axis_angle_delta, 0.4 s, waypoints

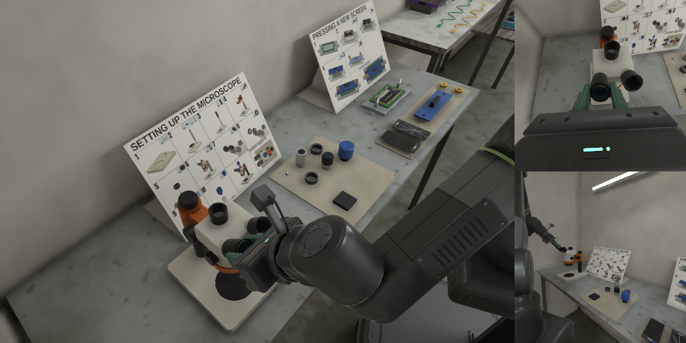R 582 300 1062, 65 -28 -71, -40 -92 0, 35. Base. Camera 443 575 1564, 25 -65 -72, -94 -33 -3

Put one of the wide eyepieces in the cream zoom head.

position: 0.1 0.0 -0.1; rotation: 0.46 -0.43 0.78 0.1; gripper: 4.6
base: 0.0 0.0 0.0
